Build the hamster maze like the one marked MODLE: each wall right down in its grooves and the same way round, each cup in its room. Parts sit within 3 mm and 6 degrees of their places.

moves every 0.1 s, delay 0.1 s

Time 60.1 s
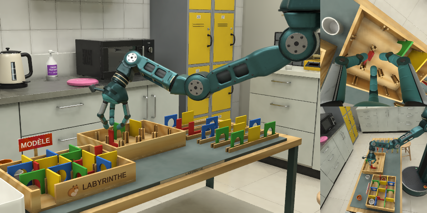C513 R458597618488598513574500567032t500475652i521512653m479512652e535557594

R499513501499500500500t500504500i495497500m504498500
R499511500t500506500i495497500m505497500
R500509500500500500500t500506500i495497500m505497500
R500507500t500505500i495497500m505497500
Rt500506500i495497500m505497500
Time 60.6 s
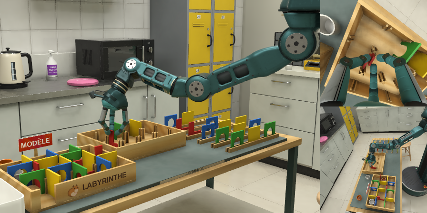C513 R458603618488598513574500567016t500484653i514508653m486508653e536558594

Rt500505500i495497500m505497500
Rt500505500i495497500m505497500
Rt500500499i499500499m506497499
Rm506496499
Rt500503499i497499499m505497499
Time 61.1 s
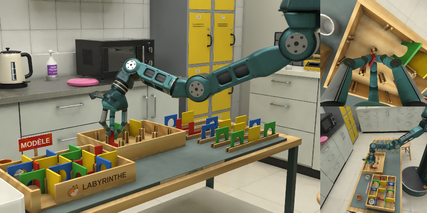C513 R458603618488598513574500567008t500485653i510506653m491505653e536558594

Rt500511496i490494495m507496495
Rt500517492i483490490m514492490
Rt500520489i480488486m519489485
R500498500i482489488m518489487
R501490500t500519490i483490488m517489488
